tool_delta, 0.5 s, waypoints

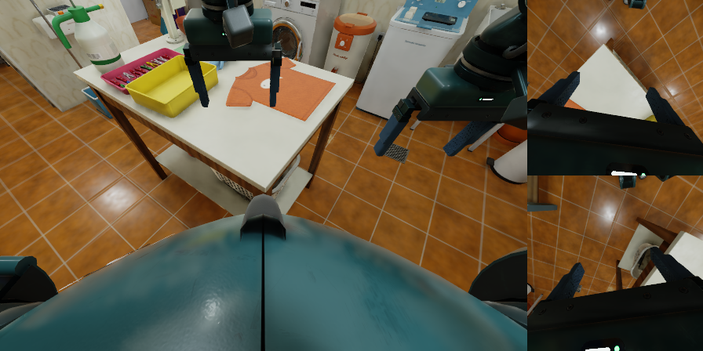R 256 242 227, 0 100 0, -100 0 0, 110. L -44 207 313, 0 100 0, -100 0 0, 110. Base. Head 0 55. Camera 1355, 0 82 57, 100 0 0

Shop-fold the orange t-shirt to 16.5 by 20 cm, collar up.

R500500501500500500500 L500500500 B509584388 E500500
